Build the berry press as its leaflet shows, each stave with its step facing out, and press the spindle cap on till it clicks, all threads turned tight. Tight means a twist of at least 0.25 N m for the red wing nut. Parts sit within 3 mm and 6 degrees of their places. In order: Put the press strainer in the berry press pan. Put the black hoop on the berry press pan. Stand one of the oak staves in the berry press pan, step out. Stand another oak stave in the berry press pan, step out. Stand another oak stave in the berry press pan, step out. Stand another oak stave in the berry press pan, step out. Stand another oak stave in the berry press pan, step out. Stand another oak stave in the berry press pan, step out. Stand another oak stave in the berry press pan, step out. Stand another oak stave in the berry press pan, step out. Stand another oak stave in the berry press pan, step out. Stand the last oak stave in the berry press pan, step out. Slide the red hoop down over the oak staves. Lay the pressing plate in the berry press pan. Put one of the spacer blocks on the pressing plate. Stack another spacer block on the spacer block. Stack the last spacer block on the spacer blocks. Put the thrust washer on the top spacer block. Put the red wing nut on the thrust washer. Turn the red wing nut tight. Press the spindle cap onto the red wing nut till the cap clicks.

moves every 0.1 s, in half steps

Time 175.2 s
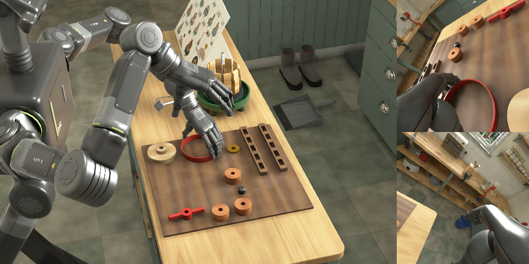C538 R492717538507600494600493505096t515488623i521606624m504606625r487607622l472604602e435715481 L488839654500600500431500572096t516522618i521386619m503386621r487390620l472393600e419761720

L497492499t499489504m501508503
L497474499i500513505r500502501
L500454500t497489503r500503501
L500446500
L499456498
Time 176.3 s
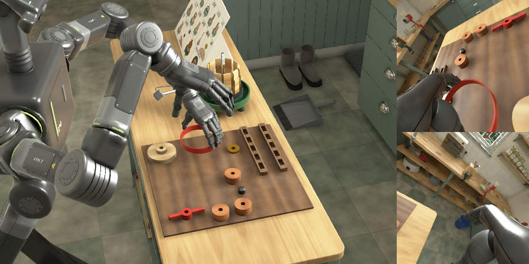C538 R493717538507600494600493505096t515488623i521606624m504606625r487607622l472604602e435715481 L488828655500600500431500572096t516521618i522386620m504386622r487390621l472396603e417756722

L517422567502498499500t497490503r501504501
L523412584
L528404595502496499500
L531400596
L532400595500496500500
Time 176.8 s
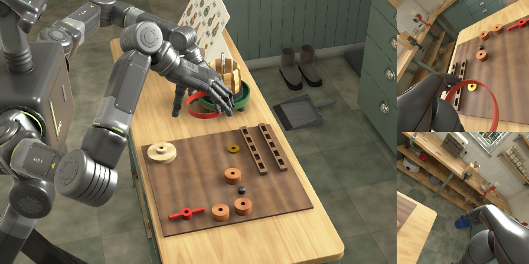C538 R492717538507600494600493505096t515488623i521606624m504606625r487607622l472604602e435715481 L495806676501600501429500571096t516522618i522386620m504386622r488390620l472396603e410748727

L533402592
L533406597500496500500e507478500
L533416600500496500500
L532436602498496501500
L531456605498496501500
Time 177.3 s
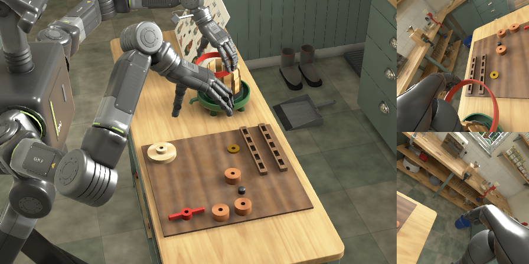C538 R492717538507600494600493505096t515488623i521606624m504606625r487607622l472604602e435715481 L503785701501600500427500569096t516522618i522386620m504386622r488390620l472396603e411744726

L531480605
L529502597500496500500
L517538567
L508566533
L501574509t496490502i499513504m501507501
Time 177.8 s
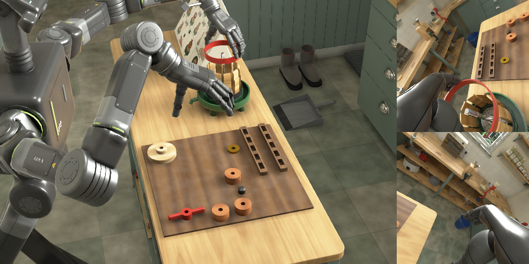C538 R493717538507600494600493505096t515488623i521606624m504606625r487607622l472604602e435715481 L510790721500600498426501567096t516522618i522386620m504386622r488390620l472396603e419746723

L498560501
L496534498e503504501
L498512497
hold
L496496498500500500500
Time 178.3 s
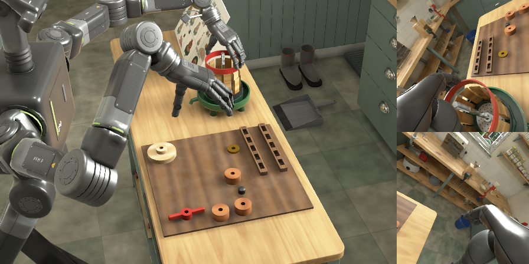C538 R493717538507600494600493505096t515488623i521606624m504606625r487607622l472604602e435715481 L510799721500600499426501567096t515522618i522387620m504386622r488390620l472396603e419748723

hold
L497498499t498491503i498513505
L498502497
L498504497
L498506497501500502500
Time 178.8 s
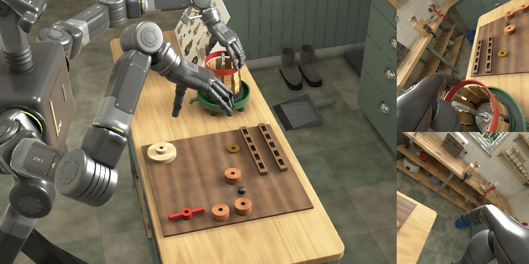C538 R493717538507600494600493505096t515488623i521606624m504606625r487607622l472604602e435715481 L510800721500600499426501567096t515522618i521387620m504387622r488390620l472396603e419748723

L499508498
L498510497
L496510498
L496508498
L497508499
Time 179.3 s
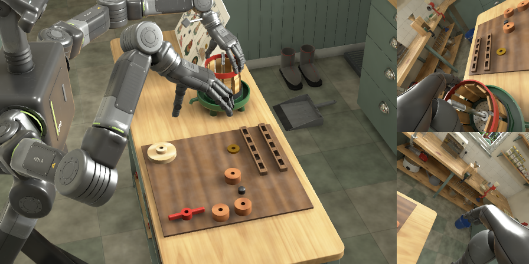C538 R493717538507600494600493505096t515488623i521606624m504606625r487607622l472604602e435715481 L509803721499600499426500567096t515522618i521387620m504387622r488390620l472396603e419749723

L499508498t499490502m500506501
L499508498
L498508497
L496510498
L496510498
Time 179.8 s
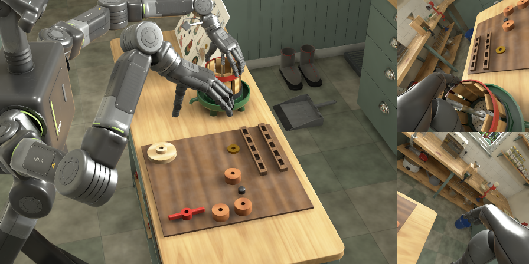C538 R493717538507600494600493505096t515488623i521606624m504606625r487607622l472604602e435715481 L509806721499600499426500567096t516521618i521386620m504386622r488390620l472396603e419750723

L497508499
L499504498
L499502498
hold
L497500499500500500500
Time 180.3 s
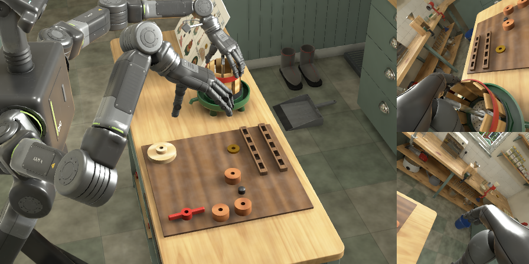C538 R492717538507600494600493505096t515488623i521606624m504606625r487607622l472604602e435715481 L510807721499600499426500567096t516521618i521386620m504386622r488390620l472396603e420751722

hold
Lt497491503r501505501
Lt501493503i499511504m501505501r501504501
Lt498498501i500503501m500502500r500501500
Lt500500499i500499500m500499500r500499500
Lt498501499i500499499m500498499r500498499l500499499
Lt501502499i500499499m500498499r500498499l500498499
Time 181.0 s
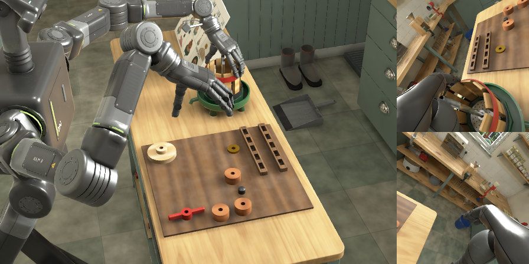C538 R493717538507600494600493505096t515488623i521606624m504606625r487607622l472604602e435715481 L509808721499600499426500567096t516523617i521384619m504385621r487389620l472396603e420751722

Lt499502499i500498498m500498498r500497498l500496497
Lt500505497i500494495m500494495r500493495l500491494
Lt498510492i500489491m500490492r500485489l499483486
Lm500490492
Lt500504495i500495495
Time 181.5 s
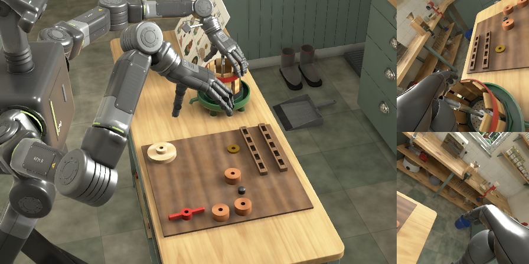C538 R493717538507600494600493505096t515488623i521606624m504606625r487607622l472604602e435715481 L509808721499600499426500567096t515533610i521374611m503375613r487375610l471382591e420751722

Lt500500499r500497497l499496495
hold
L499494498
L498476497
L498456497
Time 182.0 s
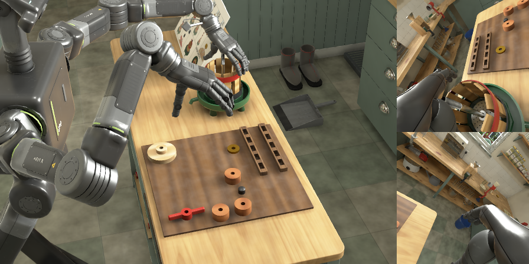C538 R493717538507600494600493505096t515488623i521606624m504606625r487607622l472604602e435715481 L510805721499600499426500567096t515533609i521373609m503372611r487372607l471380589e420751722

L497436499
L496428498
L498436497
L498452497
L499470498
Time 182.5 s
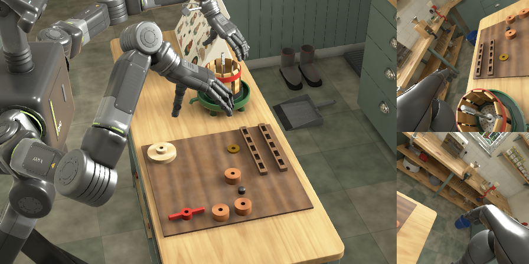C538 R492717538507600494600493505096t515488623i521606624m504606625r487607622l472604602e435715481 L509791721499600499426500567096t515533609i521373609m503372611r487372607l471380589e419747723

hold
hold
hold
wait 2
L497498495
hold
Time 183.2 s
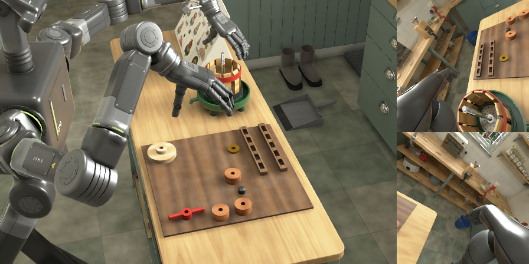C538 R493717538507600494600493505096t515488623i521606624m504606625r487607622l472604602e435715481 L509791721499600499426500567096t515533609i521373609m503372611r487372607l471380589e419746723

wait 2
Li499501501m501502501
Lt500496504i497506506m500519506r500509505l499498498
Lt503489509i496513511m500557499r500545508l501519513
Lt501483512i495517512m501571478r501578485l505559513
Lt500483510i496516509m503558459r502571462l508577485
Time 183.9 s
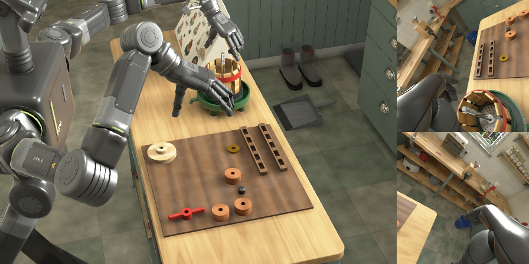C538 R493717538507600494600493505096t515488623i521606624m504606625r487607622l472604602e435715481 L509791721499600499426500567092t516520620i516387621m505440601r486439605l473422606e419746723

Lt501489505r504538454l506556459
Lt499495502m501509483r502510472l504522460
Lm500502495l501503484
Lm500501498r500500498l501500497
Lr500500499l501500498
L492500486498502501500t500495501i500505501l501500497
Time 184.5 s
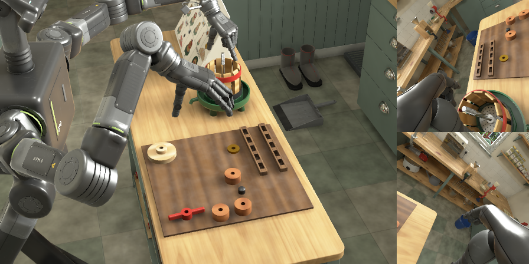C538 R493717538507600494600493505096t515488623i521606624m504606625r487607622l472604602e435715481 L509791721499600499426500567071t515512623i515396624m506456575r490460567l479461562e419746723

L480506468497504502500t500489501i500511501l500500497
L465522442496508505500t500488501i500512500
L447540420493510507500t500487500
L436552406493510507500t499487500i500508499e452496518
L428552401493510507500t500487500i500511500
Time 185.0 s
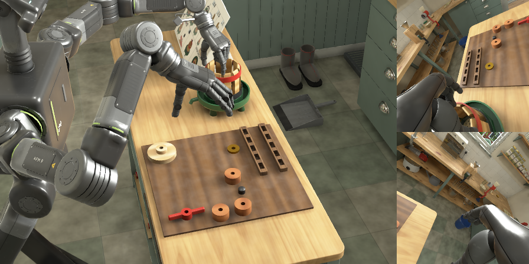C538 R492717538507600494600493505096t515488623i521606624m504606625r487607622l472604602e435715481 L500799706495600495430500572046t515495624i515412625m506457574r490460566l478461560e411747726

L427548399493508507500t500497500i500504500
L426546402493508507500t501494500i501506500m500500499r500500499
L426546402494508506500t500499500i500502500m500499500r500500499
L427544407494508506500t500497500i500505500m500499500r500501500
L429540407494508506500t500497500i500504500m500500501r500500501
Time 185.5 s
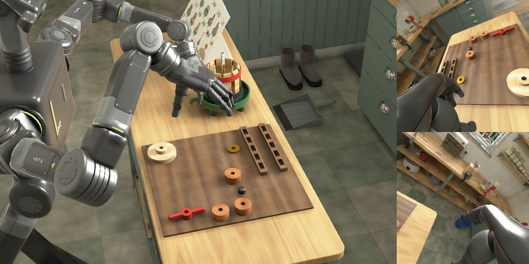C538 R492717538507600494600493505096t515488623i521606624m504606625r487607622l472604602e435715481 L481811681489599491436500576034t515487624i515421625m506456574r490460566l478461559e402745729

L430538409493508507500t500496500
L432536412493508507500t500496500i500505500m500501499r500499500
L435534416495508508500t501489499i501511499m500500497r500500497l501499498
L437534419495510508500t500499500i500501500m500500499r500500499l501500500
L443532425494508506500i499496500m500500501r500500501l500500501
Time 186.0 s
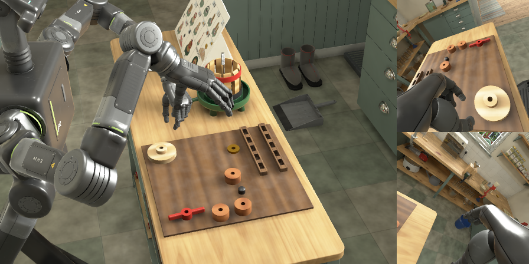C538 R492717538507600494600493505096t515488623i521606624m504606625r487607622l472604602e435715481 L464821660482597487441500581020t516478624i516430625m506456572r490460565l479461558e402748729

L453534438496506505500
L468534459498504504500
L484526477i500499500
L493514493
hold
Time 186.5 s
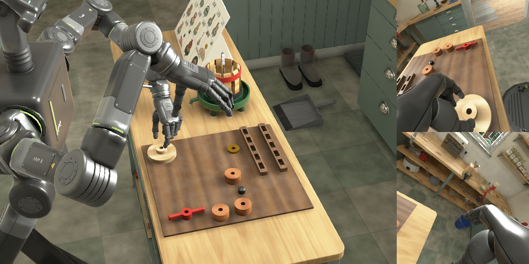C538 R492717538507600494600493505096t515488623i521606624m504606625r487607622l472604602e435715481 L457828650478597486444500583027t515482624i515424625m506457574r490460566l478461560e404752728

hold
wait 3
L502498499
L503500501
hold
hold
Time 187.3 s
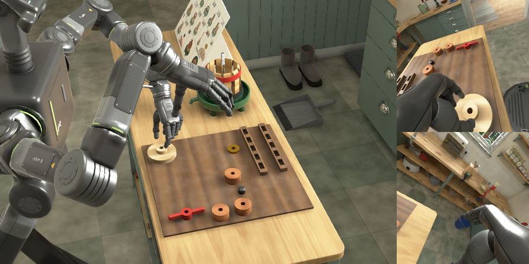C538 R492717538507600494600493505096t515488623i521606624m504606625r487607622l472604602e435715481 L457828651479597486444500583027t515482624i515424625m506457574r490460566l478461560e404752728

hold
L497512499t500495500i500504500e508500498
L497528499
L499536498t500495500i500504500
L497534499t500496500i500504500
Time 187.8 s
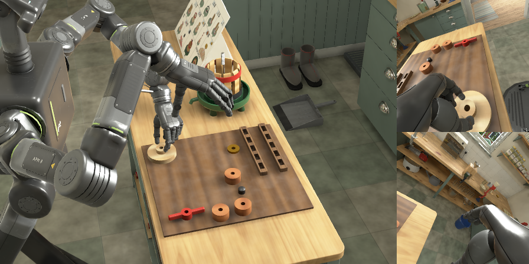C538 R492717538507600494600493505096t515488623i521606624m504606625r487607622l472604602e435715481 L457834650479597486444500583020t515477624i515428625m506457574r490460566l478461560e406753727

L497520499t500496500i500504500
Lt500496500i500504500
Lt499500500i500499500
L499498498t500495499i501505499m500500499r500500499l501500499
Lt500490498i501511498m500500497r500500497l501500497
L499494498t501486497i502515497
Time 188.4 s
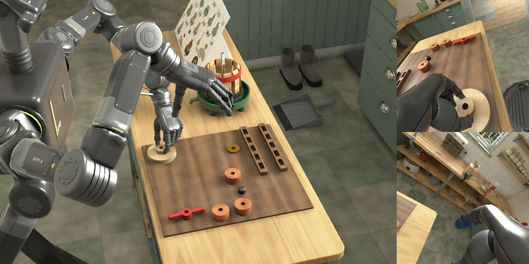C538 R492717538507600494600493505096t515488623i521606624m504606625r487607622l472604602e435715481 L457836650479597486444500583016t515474624i515430625m506457572r490460565l479461558e407754727

L499476498i501513497m500500497r500500497l501500497
L500458500t501485496i501514496m500500497r500500497l501500497
L500448500m500500497r500500497
L497452499i502514497m500500497r500500497l500500498
L499468498m500500497r500500497l500500498
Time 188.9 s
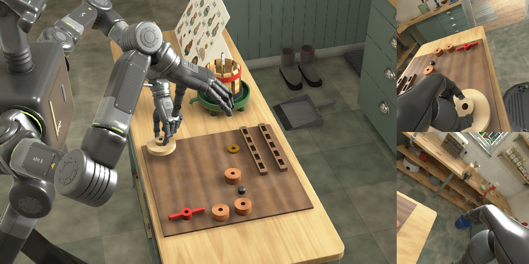C538 R492717538507600494600493505096t515488623i521606624m504606625r487607622l472604602e435715481 L457826650479597486444500583015t515474624i515431625m506457567r490460560l479461554e404750728

hold
Lm500500497r500499497l500499498
hold
hold
L510478517500498500500i502515496m500499498r499499499l500499499
L525456537500494500500
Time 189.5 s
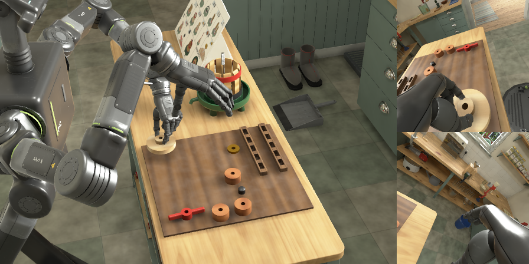C538 R492717538507600494600493505096t515488623i521606624m504606625r487607622l472604602e435715481 L458825651478597486444500583015t515473624i515430625m506456564r490459557l479459552e403750728

L545440566500486500500
L555436583500482500500t502486496m500499500r500498499l500499500
L566432593500480500500
L570428596500480500500
L570426596500480500500
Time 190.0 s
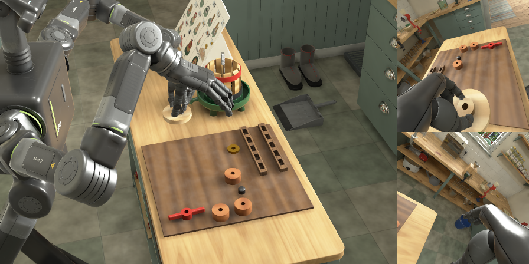C538 R492717538507600494600493505096t515488623i521606624m504606625r487607622l472604602e435715481 L472808672481597482432500573016t515474624i515431625m506455563r490457556l478458551e398744730

L569426594500482500500
L570424591500482500500
L571422590499482498500
L570426591500482500500
L566432589500484500500e549502489
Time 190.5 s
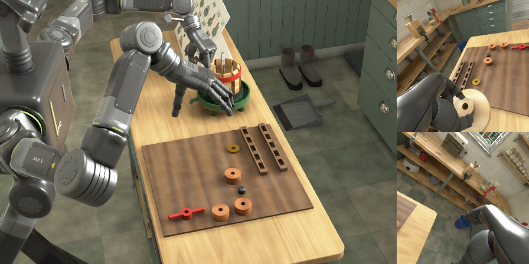C538 R492717538507600494600493505096t515488623i521606624m504606625r487607622l472604602e435715481 L491790696484596478421501562016t515474624i515431625m506455563r490457556l478458551e404744729

L566440589500482500500e556500484
L566448589502482499500e563496480
L561466585502482499500
L556480581502484499500
L537504557500488500500
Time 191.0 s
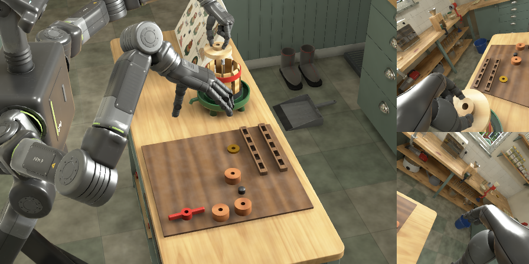C538 R493717538507600494600493505096t515488623i521606624m504606625r487607622l472604602e435715481 L506780716488596476413502550016t515474624i515431625m506455563r490457556l478458551e420744723

L519520531
L506520510503496501500
hold
L496498498
hold
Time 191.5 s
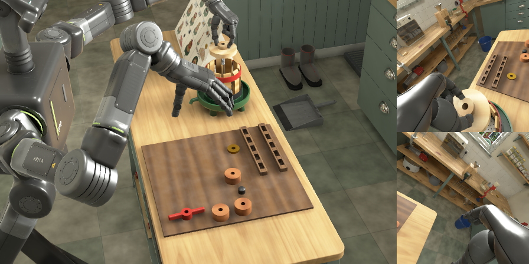C538 R492717538507600494600493505096t515488623i521606624m504606625r487607622l472604602e435715481 L510783722488596475411501546016t515474624i515431625m506455563r490457556l478458551e423745721

hold
L498498497
L498500497502500499500
L498502497
L498506497
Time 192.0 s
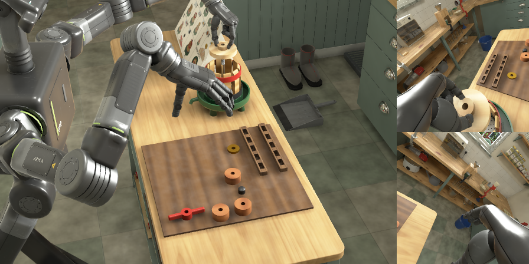C538 R493717538507600494600493505096t515488623i521606624m504606625r487607622l472604602e435715481 L510783722489596476411501546016t515474624i515431625m506455563r490457556l478458551e423745721

L496508498
L496508498
L497508499
L498508497
L498508497
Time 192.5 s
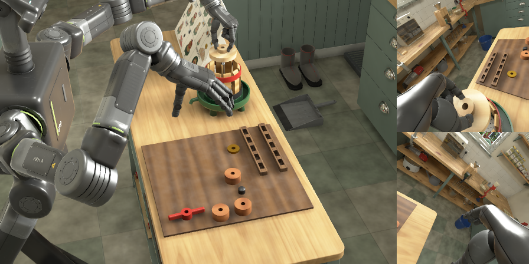C538 R493717538507600494600493505096t515488623i521606624m504606625r487607622l472604602e435715481 L510786722489596476411501546016t515474624i515431625m506455563r490457556l478458551e423746722

L498508497
L499510498
L499510498
L497508499
L496508498
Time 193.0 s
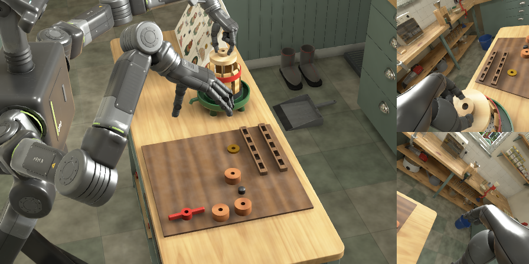C538 R493717538507600494600493505096t515488623i521606624m504606625r487607622l472604602e435715481 L510790722489596476411501546016t515474624i515431625m506455563r490457556l478458551e423747721

L496508498
L498508497
L499508498
L499508498
L497508499
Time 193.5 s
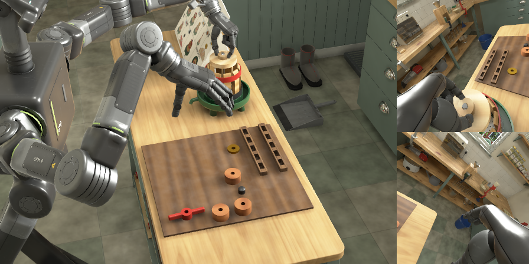C538 R493717538507600494600493505096t515488623i521606624m504606625r487607622l472604602e435715481 L510793722489596476411501546016t515474624i515431625m506455563r490457556l478458551e423748721

L496508498
L496508498
L498508497
L499508498
L499508498
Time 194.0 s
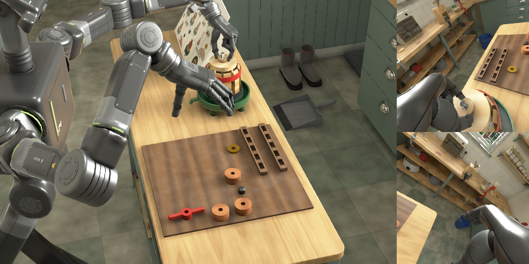C538 R493717538507600494600493505096t515488623i521606624m504606625r487607622l472604602e435715481 L510796722489596476411501546016t515474624i515431625m506455563r490457556l478458551e423749721

L498508497
L498510497
L496510498
L497508499
L499508498
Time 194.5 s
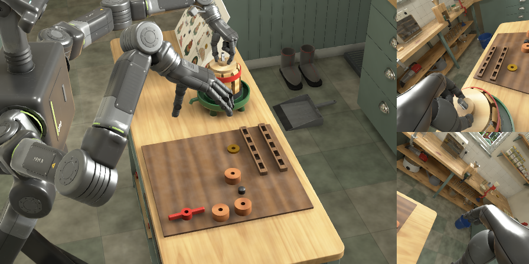C538 R493717538507600494600493505096t515488623i521606624m504606625r487607622l472604602e435715481 L510799722489596476411501546016t515474624i515431625m506455563r490457556l478458551e423750721

L498508497
L498510497
L496508498
L497508499
L497508499
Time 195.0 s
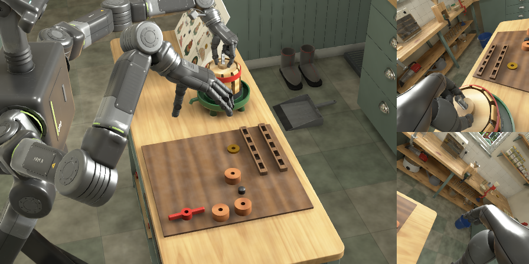C538 R493717538507600494600493505096t515488623i521606624m504606625r487607622l472604602e435715481 L510802722489596476411501546016t515474624i515431625m506455563r490457556l478458551e423751721

L499508498
L498508497
L498510497
L496510498
L499508498
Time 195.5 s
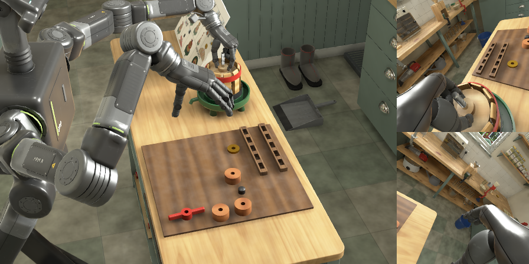C538 R493717538507600494600493505096t515488623i521606624m504606625r487607622l472604602e435715481 L510805722489596476411501546016t515474624i515431625m506455563r490457556l478458551e423753720

L499508498
L498506497
L496502498
L497498499
hold
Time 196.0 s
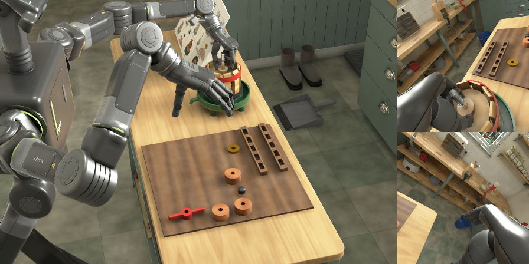C538 R493717538507600494600493505096t515488623i521606624m504606625r487607622l472604602e435715481 L510807722489596476411501546016t515474624i515431625m506455563r490457556l478458551e423754720

hold
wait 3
L495496496
hold
L496496498
hold
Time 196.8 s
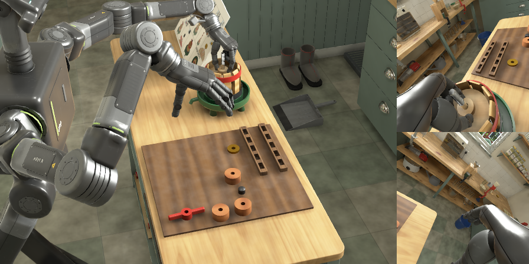C538 R493717538507600494600493505096t515488623i521606624m504606625r487607622l472604602e435715481 L510807722489596476411501546016t515474624i515431625m506455563r490457556l478458551e423754720

hold
Lt500490498i501511498
Lt500497500i500503500
Lt500501500i500499500
Lt500501500i500499500
Lt500502500i500498500
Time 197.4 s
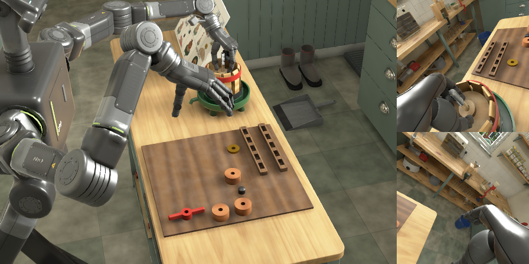C538 R493717538507600494600493505096t515488623i521606624m504606625r487607622l472604602e435715481 L510807722489596476411501546019t515475624i515429626m506455563r490457556l478458551e423754720

Lt500503500i500498500m500500501
Lt500509500i500492500m500501505r500501502l500500503
Lt500512500i500490500m500500506r500502506l501502505
Lm500500506r500501504l501502506
Lm500500505r500501506l500501503
